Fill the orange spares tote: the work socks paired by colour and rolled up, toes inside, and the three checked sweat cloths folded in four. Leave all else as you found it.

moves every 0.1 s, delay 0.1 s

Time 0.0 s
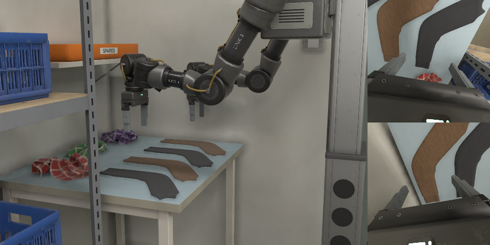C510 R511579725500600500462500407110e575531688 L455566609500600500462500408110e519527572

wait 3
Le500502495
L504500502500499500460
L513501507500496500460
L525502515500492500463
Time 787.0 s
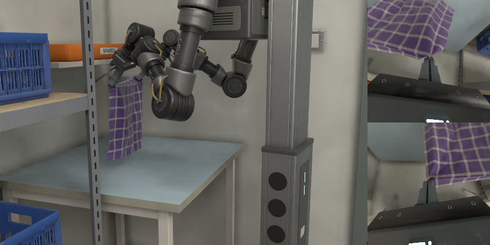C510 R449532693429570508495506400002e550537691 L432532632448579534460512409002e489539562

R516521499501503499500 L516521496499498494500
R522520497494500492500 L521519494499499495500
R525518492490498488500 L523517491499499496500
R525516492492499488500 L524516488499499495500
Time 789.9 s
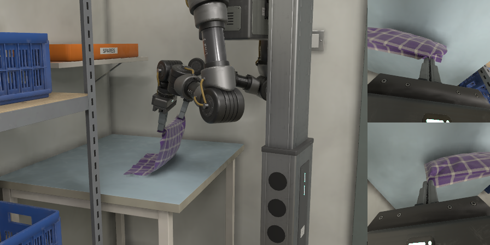C510 R493570682466594498487493401002e583541691 L476570620483596522467516407002e522537543

R507507500499501499500 L508507497497501497500
R513511498499502499500 L513511496496501495500
R517513497499502498500 L517513495495500494500
R520515497499502498500 L519515494495500494500
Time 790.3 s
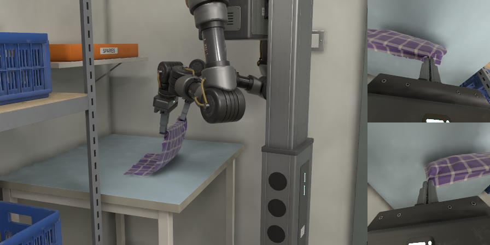C510 R495572681467594496486491401002e586541688 L478572620486597520467515407002e524537543

R519515497499502497500 L520515494496501495500
R519515496499502495500 L520515493498501496500
R519514497500502494500 L519514493500500497500
R516512498500502494500 L516512494501500498500
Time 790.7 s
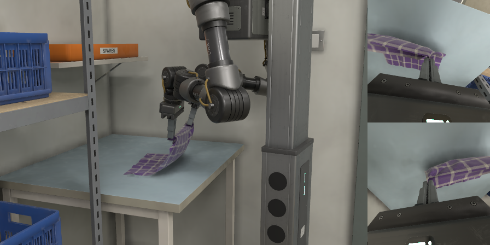C510 R503578679472596495483490402002e593540684 L486578618493598516468513406002e528536541

R513509499500502495500 L513510496
R508506500 L509506497500501499500
R504504500501501498500 L505504497
hold
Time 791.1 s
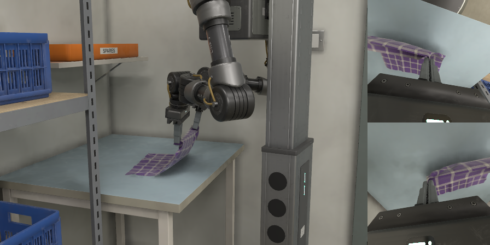C510 R508581678477597495480490402002e594540685 L490581617494598517468514406002e529535538

R501501502 L501502499500500500500
hold
hold
hold
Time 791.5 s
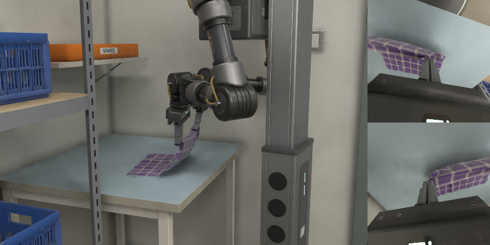C510 R508581678478597495480490403002e594540687 L491581617494598518468515406002e530534539

R495502501501500499500 L497502498499500500500
R489505501501500497500 L494504497497499500500
R481507501502501496500 L488507497496497501500
R475509501503502496500 L483510497495497501500
R471510502503502497500 L477511499496498500500
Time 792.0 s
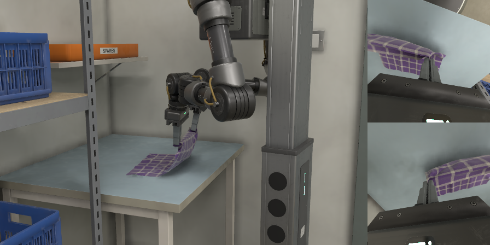C510 R503583678481598496479492403002e586541688 L488583616493599514471512405002e526535539

R471510504503503498500 L474511501497498500500
R472510505503503499500 L473510502497498500500
R473510505503502500500 L473510502497499501500
R472512504503502501500 L473512503497499500500
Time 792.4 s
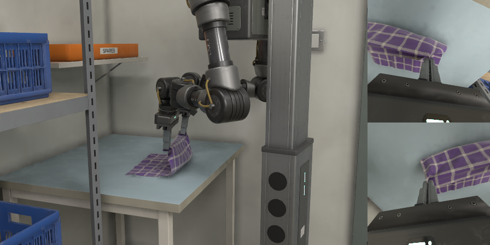C510 R492587678484599500475496403002e575541687 L478587617493599510473508404002e525538548

R472514505502503502500 L473514503497499500500
R473516505502503503500 L474515504498499499500
R475517506502503504500 L475516504498499499500
R476517506505502506500 L477517504498499499500
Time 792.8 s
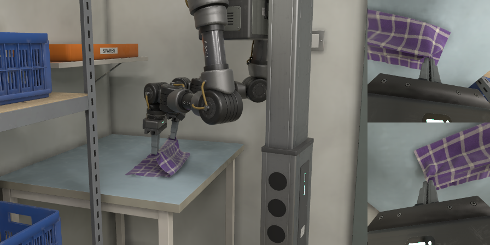C510 R482592680481598502472497404002e567541681 L467592618494600507474505404002e522540557

R478517506508502506500 L478517504498498500500
R482515505509502506500 L482515504
R486512505508502505500 L486512502499499499500
R492508503505502503500e494499500 L491507501
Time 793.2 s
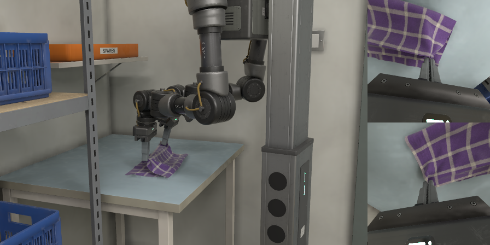C510 R474599681475596512469503405002e562540682 L459599620495600505476503403002e517541562

R495504502503501502500 L496503500
L498501500
R500501501
hold
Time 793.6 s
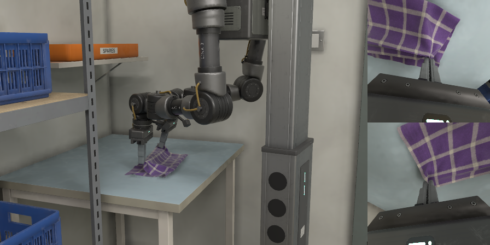C510 R472600682472595515468506405002e561540682 L458600620495600505476503403002e516541564

hold
hold
R499501501 L498502500
R497503501 L496504500
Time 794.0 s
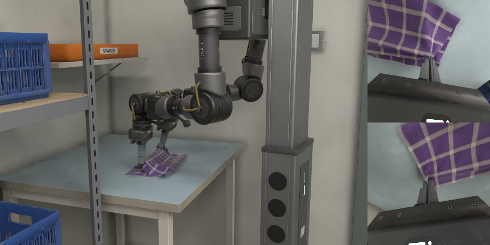C510 R472600682472595515468506405002e561540681 L458600620495600505476503403002e516541564

R494506501 L493506501
R493508501500501499500 L491507501
R493510501 L491509501
R494511501500500499500 L492510500
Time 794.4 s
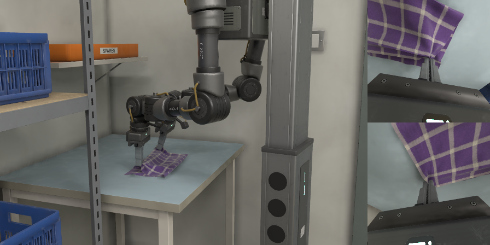C510 R470603682473595515468506405002e560540680 L455603620495600505476503403002e515541566

R496510501500500499500 L494509500
R497508501 L496507500
R498505501500500499500 L498504500
R499503501 L499502499
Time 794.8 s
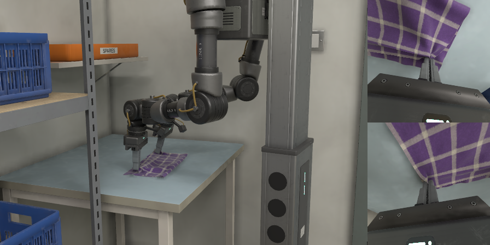C510 R468607682474596515468506405002e556539678 L453606621495600505476503403002e513541567

L499501499
hold
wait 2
R500500500500500500518 L500500500500500500522
hold
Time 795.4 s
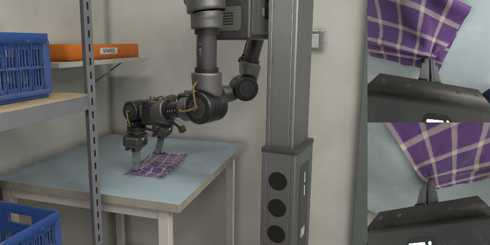C510 R468607682475596514468506405002e556539678 L452607621495600505476503403002e513541568

R500500501
hold
L499499500
hold
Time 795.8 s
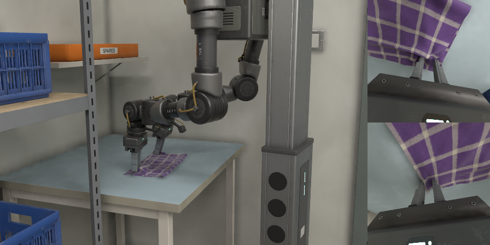C510 R468607683475596514468506405020e556539678 L452607621495600505476503403024e513541568

hold
L500500500
hold
R499500500 L499500500
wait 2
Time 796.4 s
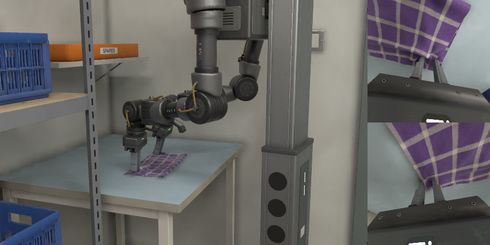C510 R468607683475596514468506405020e556539678 L452606620495600505476503403024e513541568

hold
R500500505 L495500499
R500499511501500500500 L490499497
R500498519 L483498496499501501500
R501496522501499499500 L480496496499502501500
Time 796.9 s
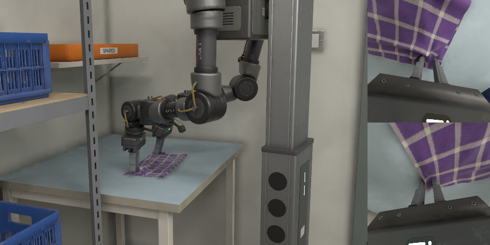C510 R468607685475596515468507405020e556539679 L449606620495600505476503403024e511541569

R502490520500497499500 L480489496499507501500
R504483515500495498500 L485482497499513501500
R507479505500492498500 L493478499499516501500
R509478498499491498500 L501479500499517501500
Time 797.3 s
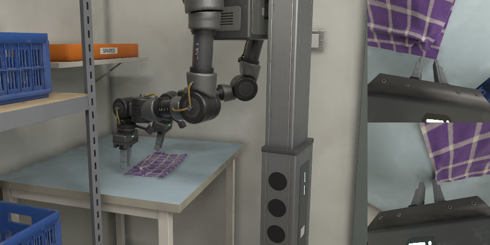C510 R468603692475596514472507404020e557539682 L443603619494600504468502405024e508541570

R510479491499490498500 L506480502499517501500
R510479489499491498500 L509482503500517502500
R511479487499490498500 L511482504500518502500
R511479486499490498500 L511482504500518502500
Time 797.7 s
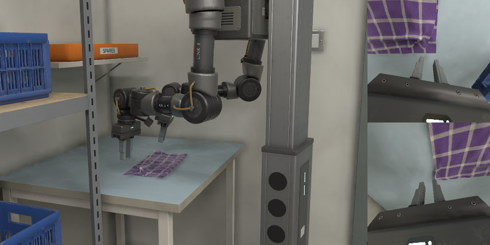C510 R472594689477597510486507401020e562540686 L445594619493600505444500417024e511541570

R512480486499490497500 L510481504499517501500
R511480487499491497500 L510482503499516501500
R508483489499492498500 L508485503500514501500
R506487493499494499500 L507489502500511501500
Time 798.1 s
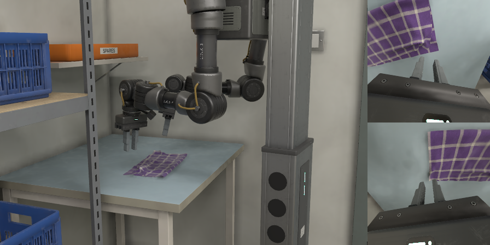C510 R476587684478597506498506400020e564540688 L448587621492600505428498430024e514541571

R504492495499496499500 L504492501500507501500
R503495497 L503496501
R501498498500499500500 L501498501500502500500
hold
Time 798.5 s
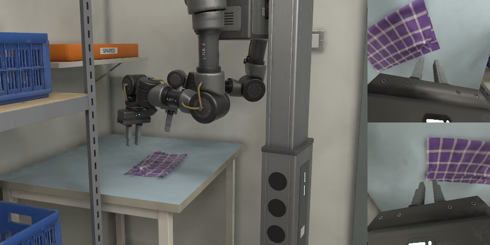C510 R478583682479598504504505400020e565540688 L450584621492599506421497439024e516541572

L500500500500500500500
L500500500
hold
R500500499499500500540 L500500500500502500500
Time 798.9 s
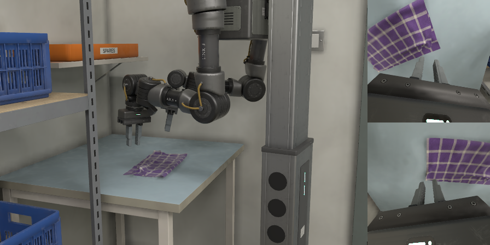C510 R478583682479598504504505400020e565540688 L450584621492599506421497439024e516541572

R500501497499501499540 L499501500499506500500
R501501494499501499540 L499501500499511501500
R503502491499502499540 L499501500499515502500
R504503489499503499530 L499501500499519502500
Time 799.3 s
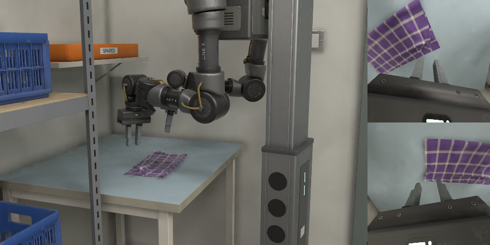C510 R478583680480598503504504400046e565540687 L450584621492599506415496447024e516541573

R504503488499503499500 L499501500498520502500
R503503489499503499500 L499502500498520502500
R503503489498503499500 L498502500498520502500
R502503488 L498502500498520502500
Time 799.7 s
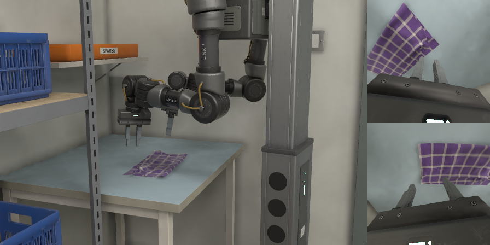C510 R480584675482598502499502400069e565541686 L450585621490599506403492475024e516541573

R503502488498502500500 L499501500498520502500
R503502488498503499500 L499501499498520502500
R504502488498503499500 L499502500499520502500
R503503488498503499500 L499502500499520502500
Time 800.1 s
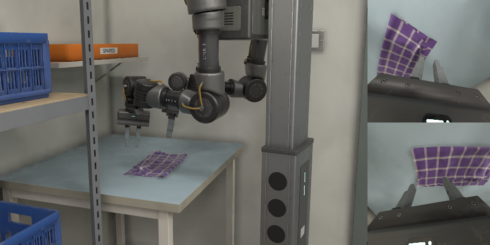C510 R481585671483598500495500400069e565541685 L449585621490599507401489503024e516541574

R503503489 L499502500498520502500
R503503488499503499500 L499501500498520502500
R503503488499503499500 L498501500498520502500
R503503489498503499500 L499501500498520502500
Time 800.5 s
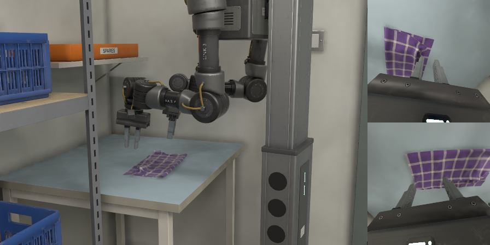C510 R482587666484599499491498400069e565541684 L449586621489599508405487530024e516541575

R503503489498502499500 L499502500498520502500
R503503489499503499500 L499503500499520502500
R502504489 L499504500498520502500
R502506489500503499500 L500505500498520502500
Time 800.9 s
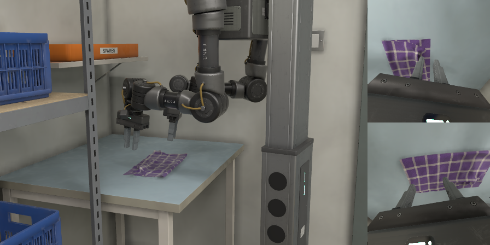C510 R483588662485599498488496401069e566541682 L448587621488599508416486552024e516541576

R501507489 L501506500498520502500
R501507488500503500500 L502507500498520502500
R500507488501503500500 L501507500498520503500
R501508488 L501507500498520503500
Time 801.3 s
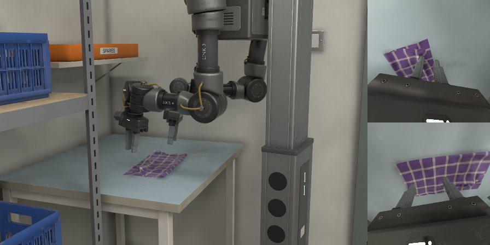C510 R484591657485599499484497401069e564541681 L448590621487599509436485575024e514541573

R500508489501502499500 L501507500498519502500
R500507489500502499500 L501507501497520502500
R500507489500503499500 L501507501497520502500
R501507489501503500500 L501507501498520502500
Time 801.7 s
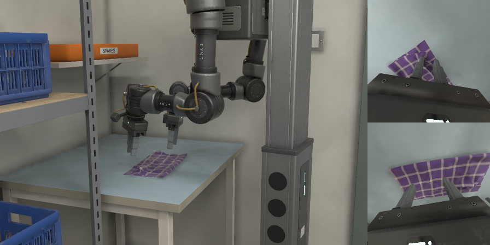C510 R484594653487599501481498402069e562540680 L449593622487599508459487590024e511541570

R501508489501503500500 L501507500498520502500
R501507489501502499500 L501506500498520503500
R501507488500502499500 L501507501498520503500
R500507488501502499500 L501507501498520502500
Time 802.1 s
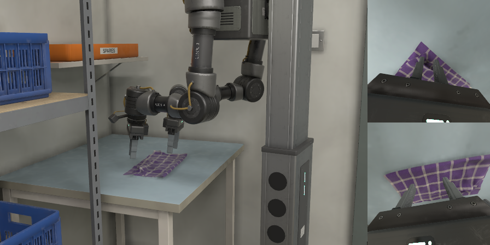C510 R484596649487599502478499402069e561540678 L449595622486599509482488598024e507541567

R501508489501503500500 L501507501498519502500
R501507490 L501506501498518502500
R501505492500502500500 L501505500498514502500
R500503494 L501503500499510501500
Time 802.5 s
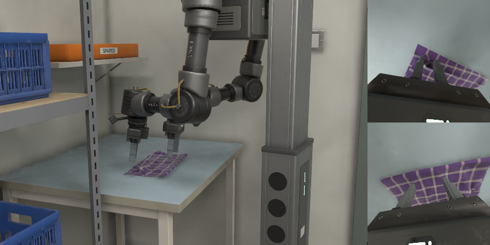C510 R484599645488599504475500403069e559540675 L450598622485598510510491599024e499540560

R500502497 L501502500500506500500
R500501498 L500501500500503500500
hold
hold
